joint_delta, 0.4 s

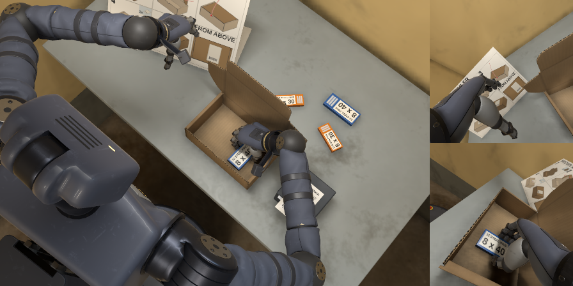R joints 27 34 -47 93 73 -67 -48, 436 -105 21, -10 1 -100, 12 99 -1, 41, tips 15 18 124, 21 74 125, 4 74 125, -12 74 122, -27 70 109. L joints 61 45 -63 125 41 -93 67, 499 152 254, 0 0 -100, -100 0 0, 96, tips 15 12 123, 21 -106 124, 4 -106 125, -13 -107 122, -28 -104 102. Torso joints 780. Base. Camera 32 -281 1332, 27 19 -94, 58 -82 0

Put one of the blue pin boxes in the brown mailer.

R500500500501500499501510t500493500i500507500m500507500r500507500l500509500 B500500500
